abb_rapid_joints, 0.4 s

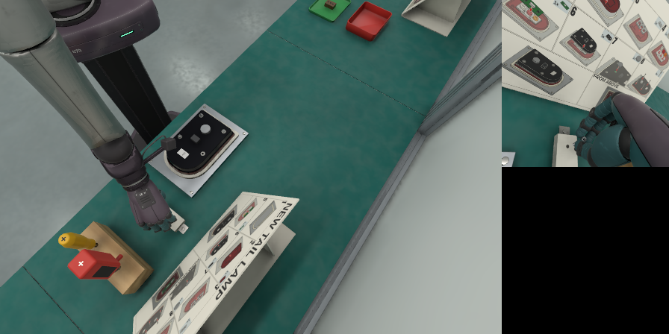R joints 4 59 -2 112 -9 -32 5, 541 -22 71, 6 0 -100, 100 0 6, 2, tips 15 38 124, 21 55 125, 4 55 126, -12 51 121, -28 52 109. Torso joints 824. Base. Camera 773 98 753, -34 18 -92, 47 88 0
MoveAbsJ [3.9,59.5,-2.2,111.6,-8.7,-31.8,4.6], vmax, fine, tool0;
g_MoveTo 1.8;
Set_thumb [15.2,38.2,123.8];
Set_index [20.9,55.0,125.2];
Set_middle [3.8,54.9,125.6];
Set_ring [-12.3,50.8,121.2];
Set_little [-27.9,52.3,109.4];
Set_torso [824.3];
Set_base [0.0,0.0,0.0];

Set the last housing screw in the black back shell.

MoveAbsJ [-3.7,52.3,-3.0,121.0,-0.9,-33.6,3.4], vmax, fine, tool0;
g_MoveTo 0.0;
Set_thumb [15.3,40.2,123.2];
Set_index [21.0,54.0,124.5];
Set_middle [3.9,54.2,124.8];
Set_ring [-12.3,50.5,121.2];
Set_little [-27.8,52.0,109.4];
Set_base [-0.2,-0.1,0.0];
